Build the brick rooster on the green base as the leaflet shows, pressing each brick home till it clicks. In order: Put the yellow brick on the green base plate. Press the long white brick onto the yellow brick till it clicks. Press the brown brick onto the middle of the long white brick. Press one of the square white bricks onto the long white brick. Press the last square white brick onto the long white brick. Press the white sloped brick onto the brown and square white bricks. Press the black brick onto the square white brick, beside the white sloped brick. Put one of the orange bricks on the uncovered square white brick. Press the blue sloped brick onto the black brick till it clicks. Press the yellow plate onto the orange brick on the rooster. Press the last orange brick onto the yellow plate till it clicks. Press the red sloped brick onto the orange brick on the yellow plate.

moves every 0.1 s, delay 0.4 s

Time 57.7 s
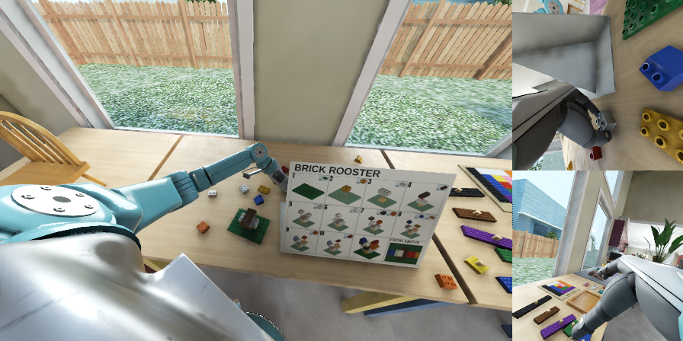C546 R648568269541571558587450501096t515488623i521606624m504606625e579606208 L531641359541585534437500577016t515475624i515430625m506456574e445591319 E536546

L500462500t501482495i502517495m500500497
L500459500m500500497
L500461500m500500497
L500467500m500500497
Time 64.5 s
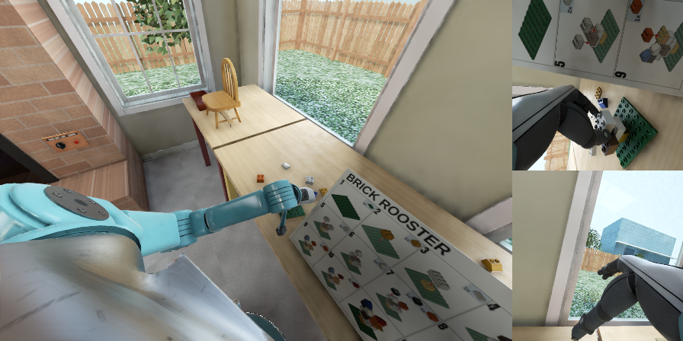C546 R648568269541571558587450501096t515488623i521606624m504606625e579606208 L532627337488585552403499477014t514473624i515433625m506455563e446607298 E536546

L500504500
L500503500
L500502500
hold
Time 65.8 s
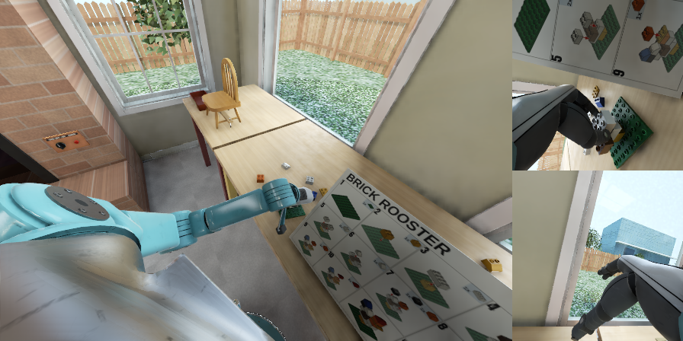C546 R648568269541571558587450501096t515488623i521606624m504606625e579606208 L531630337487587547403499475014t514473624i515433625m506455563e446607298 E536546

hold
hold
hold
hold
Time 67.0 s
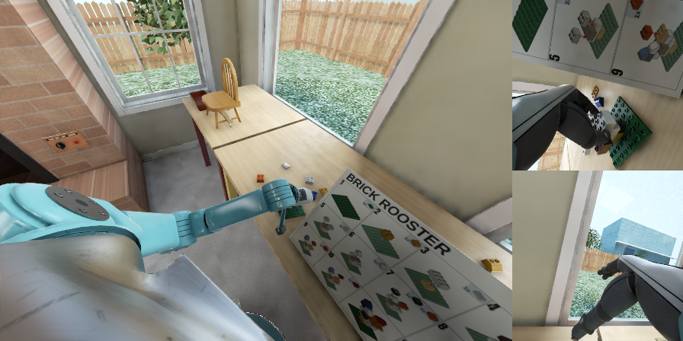C546 R648568269541571558587450501096t515488623i521606624m504606625e579606208 L531630337487587547403499475016t514475624i515431625m506455563e446607298 E536546

L500489500t501505500i500496500m500502507
L500493500m500501509
hold
Lm500499504
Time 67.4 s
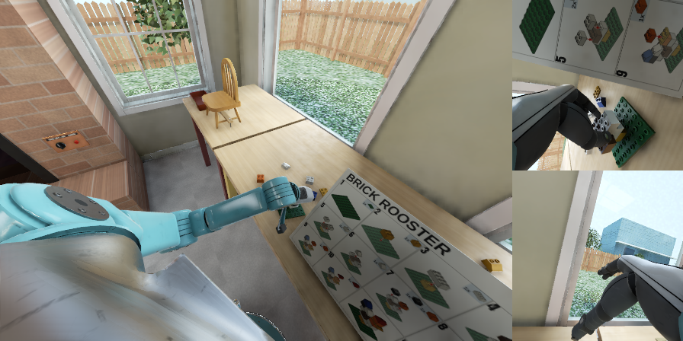C546 R648568269541571558587450500096t515488623i521606624m504606625e579606208 L531626337487587547403499475022t514478624i515427625m506456565e447607299 E536546

Lm500500503
L501499501499500500500t500503500i500498500m500500502
L505494506496497499500
L509490512493494498500t500502500
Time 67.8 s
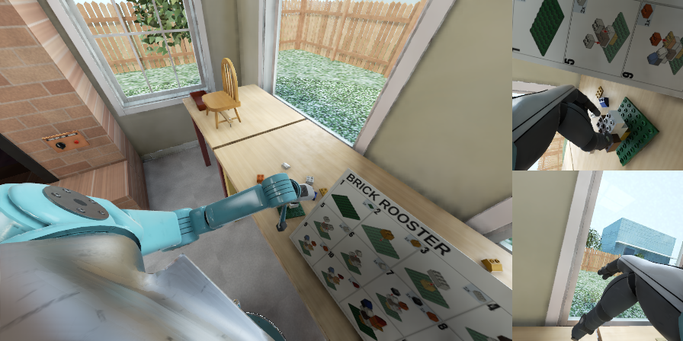C546 R648568269541571558587450501096t515488623i521606624m504606625e579606208 L531625337487587547403499475025t515481624i515425625m506457572e447606299 E536546

L512491517490491497500
L514494521488489496500
L514497522487487494500
L513498520487487493500e518491509
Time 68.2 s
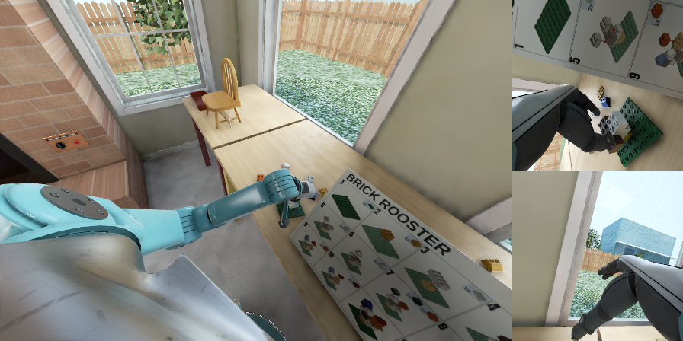C546 R648568269541571558587450500096t515488623i521606624m504606625e579606208 L533623340486591540405499470028t515483624i515424625m506457574e451606301 E536546

L512498518487487493500e512489513
L511498518488488493500e511490512
L510500518488488492500e507490512
L510500517489487491500e506491510
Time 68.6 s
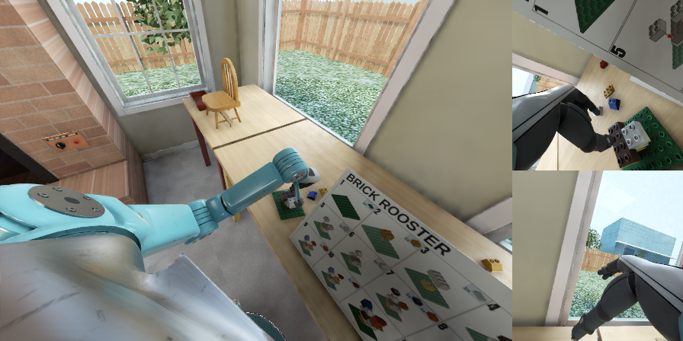C546 R648568269541571558587450500096t515488623i521606624m504606625e579606208 L539622347488597521411499455028t515483624i515423625m506457574e461602304 E536546

L509500517489487491500e505492508
L510500516489488490500e503492508
L510501517490488489500e503493506
L508502517491487489500e504496502
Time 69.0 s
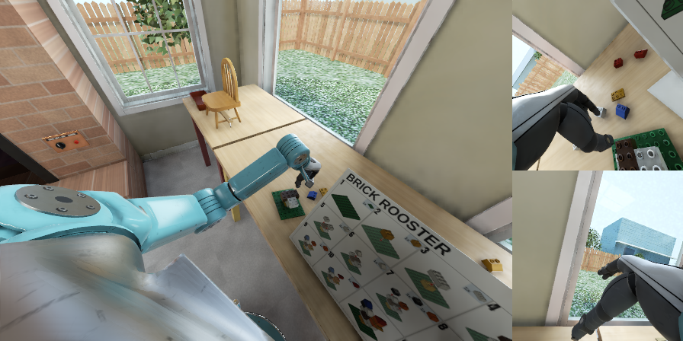C546 R648568269541571558587450501096t515488623i521606624m504606625e579606208 L544621355499600500422499437028t515483624i515423625m506457574e464598309 E536546

L509503515491487489500e502496504
L509504515491488489500e501497504
L508506516492488488500e500498502
L509507515493487487500e499499502
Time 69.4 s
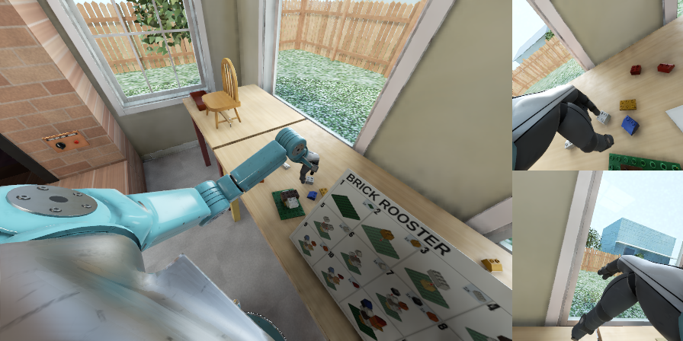C546 R648568269541571558587450500096t515488623i521606624m504606625e579606208 L549622361516598486435499424028t515483624i515423625m506457574e467595312 E536546

L508510515493487487500e500501500
L508514514494487487500e500502498
L507518512494488487500e499503497
L505520509495488488500e499505494
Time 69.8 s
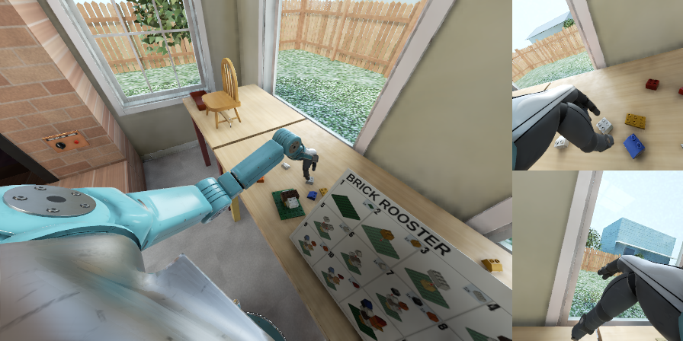C546 R648568269541571558587450500096t515488623i521606624m504606625e579606208 L553624367533592479448500414028t515483624i515423625m506457574e467594313 E536546

L503520506497490490500e498507494
L501518503498492492500e496505496
L499514501499495495500e496503497
L500509500500498497500e499502498
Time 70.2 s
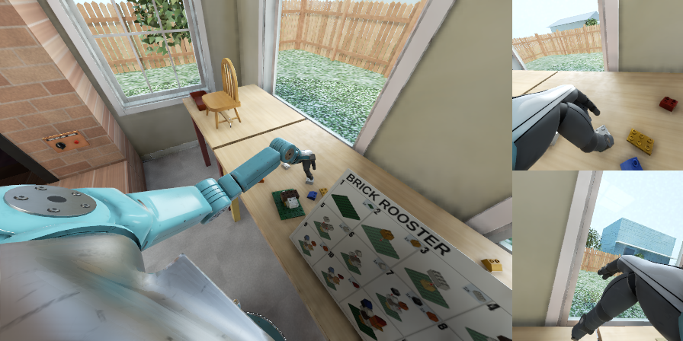C546 R648568269541571558587450501096t515488623i521606624m504606625e579606208 L557631372553582479465499407028t515483624i515423625m506457574e467595312 E536546

hold
L500502500
hold
hold
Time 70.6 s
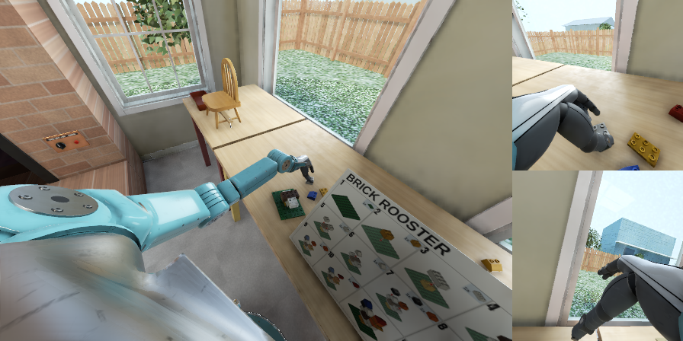C546 R648568269541571558587450500096t515488623i521606624m504606625e579606208 L557636373562577482472500404028t515483624i515423625m506457574e466596311 E536546

L500501500
hold
hold
hold
L500503500
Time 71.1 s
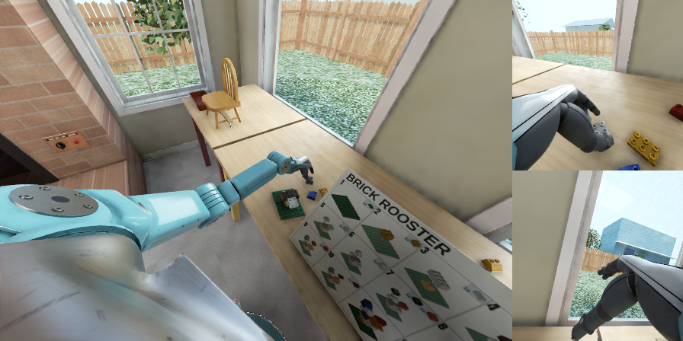C546 R648568269541571558587450501096t515488623i521606624m504606625e579606208 L557637373562577482472500404028t515483624i515423625m506457574e465596310 E536546

L499506501t500497500i500502500
L499508501t500495500i500504500
L500508500t500495500
L500507500t500496500i500504500
L500504500t500496500i500504500
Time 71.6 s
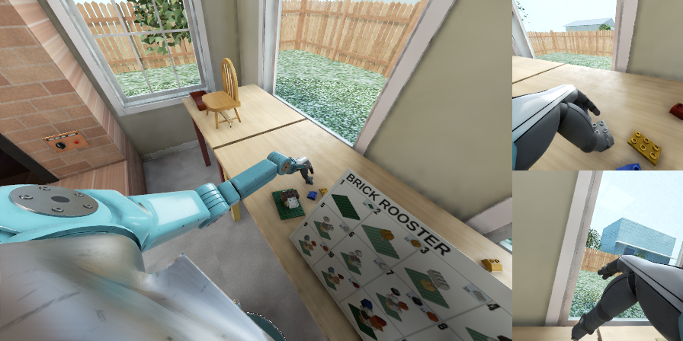C546 R648568269541571558587450501096t515488623i521606624m504606625e579606208 L557638373562577482472500404028t515483624i515424625m506457574e466596310 E536546

hold
Lt500497500i500504500
Lt500497500i500504500
L500499500t500497500
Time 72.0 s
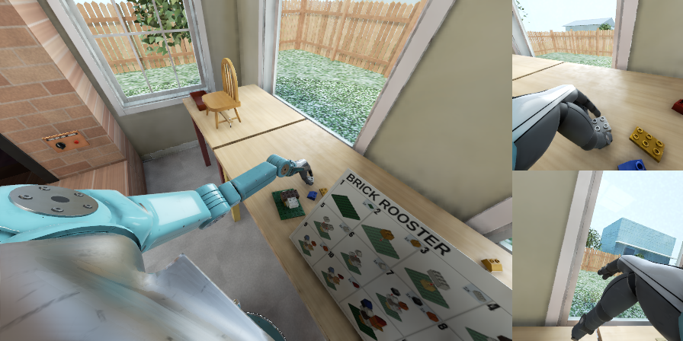C546 R648568269541571558587450501096t515488623i521606624m504606625e579606208 L557641373562577482472500404019t515477624i515429625m506457574e466596310 E536546

L500494500t500498500i500502500
L499488500t501492498i502508498m500500498
L495483498499505500500t501485496i502515496m500500497
L491480495499511500500t501483495i502517495m500500497
L487481492500516500500t501483495i502517495m500500497
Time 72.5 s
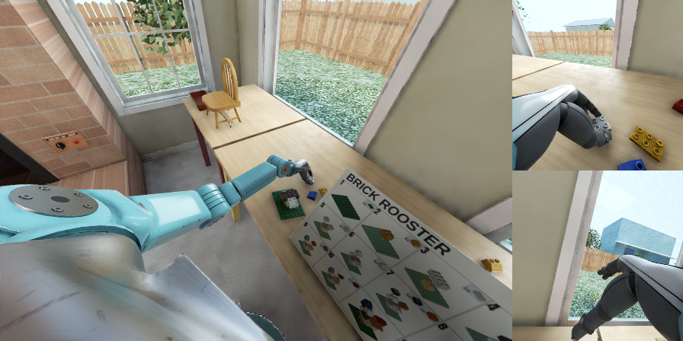C546 R648568269541571558587450501096t515488623i521606624m504606625e579606208 L557640373562577482472500404016t515475624i515431625m506457574e466596310 E536546

L485486490500518500500i502517495m500500497
L484489489499519500500m500500497
L484491490499519500500m500500497
L485492491500519500500
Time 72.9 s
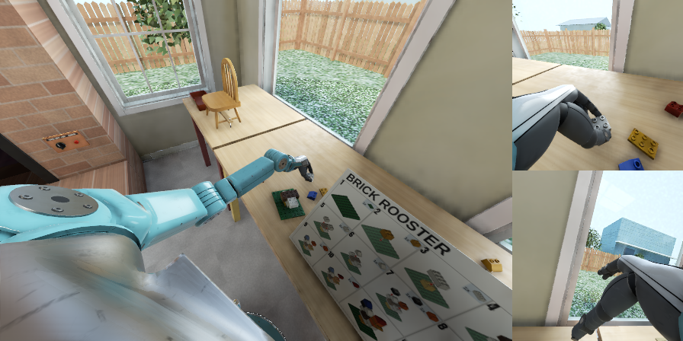C546 R648568269541571558587450501096t515488623i521606624m504606625e579606208 L554633371559577476462500407014t515473624i515432625m506457571e460595313 E536546

L486492491500518500500m500500497
L485493490499518500500
L485494490499519500500m500500497
L485494490500519500500
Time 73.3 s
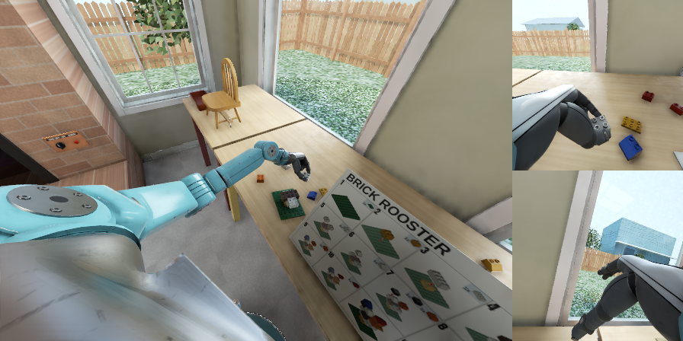C546 R648568269541571558587450501096t515488623i521606624m504606625e579606208 L547629366550577460438500421014t515473624i515432625m507457567e455592318 E536546

L485494490500519500500
L484494489500518500500m500499499
L483494488499518500500
L482495487499518501500
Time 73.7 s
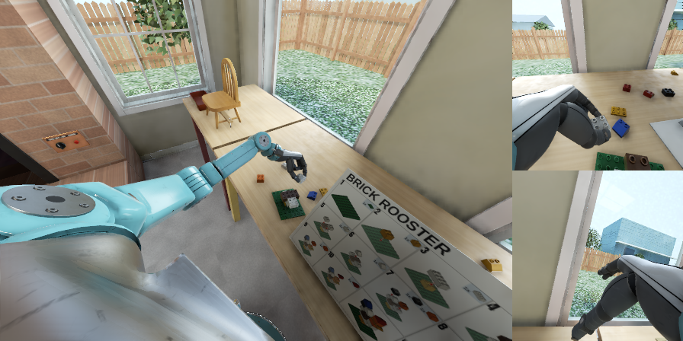C546 R648568269541571558587450501096t515488623i521606624m504606625e579606208 L540626361538576448419499441014t515473624i515432625m507457564e454589321 E536546

L482498487500516501500
L488504491500511500500
L494509495
L498510498499502500500
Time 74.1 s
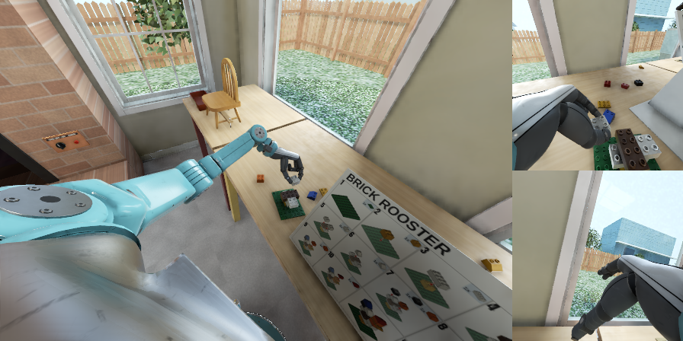C546 R648568269541571558587450501096t515488623i521606624m504606625e579606208 L532623355520576439405499467014t515473624i515432625m507456563e454585324 E536546

L500509500
L501505500
hold
hold
